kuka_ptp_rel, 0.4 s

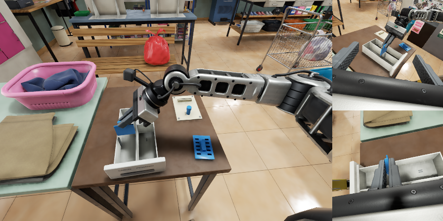R joints 70 36 -80 109 -91 46 -19, 418 41 928, 8 75 -66, 100 -10 1, 7. L joints -2 38 43 131 -65 87 -32, 323 254 1082, 43 -87 -24, -89 -45 0, 110. Torso joints 379. Base. Head -14 45. Camera 119 -19 1255, 69 -17 -71, -24 -97 0

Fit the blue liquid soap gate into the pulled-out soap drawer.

R: PTP_REL {A1 -0.33, A2 -0.06, A3 -0.14, A4 -0.10, A5 -0.29, A6 -0.23, A7 -0.12}
R: GRIP(0.0)
